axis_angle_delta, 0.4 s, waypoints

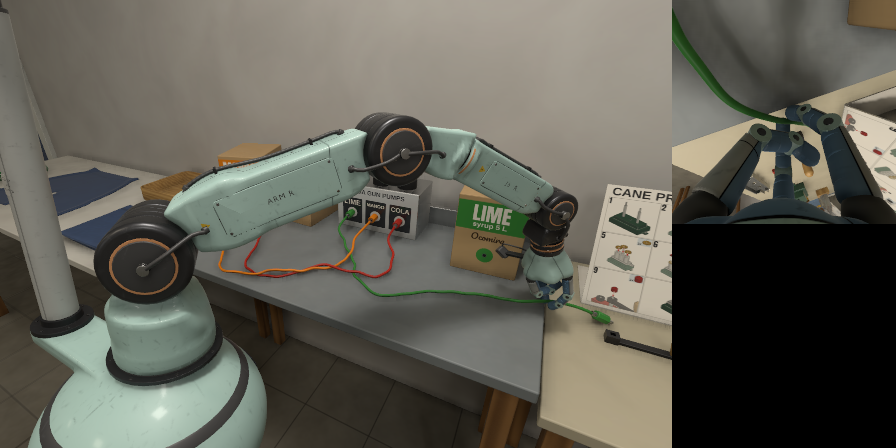R 503 -533 16, 19 -19 -96, 69 -67 27, 17, tips 0 29 102, 9 5 147, -10 4 147. Base. Camera -274 -447 532, 78 45 -44, 49 -87 -2

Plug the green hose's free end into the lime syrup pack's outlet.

position: -3.6 3.3 4.3; rotation: -0.67 -0.65 -0.36 5.0; gripper: 0.0; thumb: 0.0 -0.1 -0.2; index: -0.4 -0.3 -0.2; middle: 0.4 -0.1 -0.1
base: 0.0 0.1 0.0
